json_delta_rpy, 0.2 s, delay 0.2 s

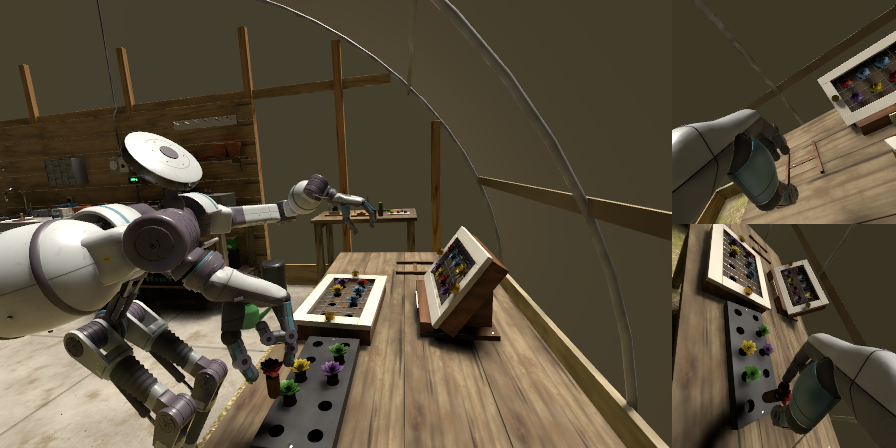R 731 -504 142, 23 -23 -94, 70 71 0, 24, tips 21 27 153, 22 89 154, 9 55 86. L 774 332 197, 34 6 -94, -93 -16 -34, 50, tips 21 -23 154, 33 -93 154, 9 -93 154. Base. Camera 950 -925 445, -22 96 -18, 98 21 -6

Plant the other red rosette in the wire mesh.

{"right": {"position": {"x": -0.6, "y": 47.6, "z": 2.2}, "rotation": {"roll": 0.0, "pitch": 0.0, "yaw": -0.4}, "grip": 0.17}}
